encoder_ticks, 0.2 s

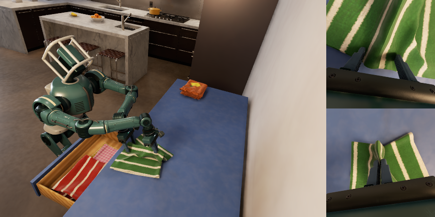R joints 97 11 -88 47 -100 79 37, 685 -109 930, 37 0 -93, -1 -100 0, 5. L joints 92 -2 -90 76 -108 87 79, 510 -89 865, 34 2 -94, 1 -100 -1, 70. Torso joints 273. Base. Camera 929 -836 1761, -25 78 -57, 93 37 10
3152,2174,1041,2581,914,2949,2468,5,3094,2024,1023,2913,824,3040,2944,70,273,0,0,2048

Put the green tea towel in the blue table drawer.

3152,2174,1041,2581,914,2949,2468,7,3088,2025,1018,2915,819,3034,2948,70,273,0,0,2048
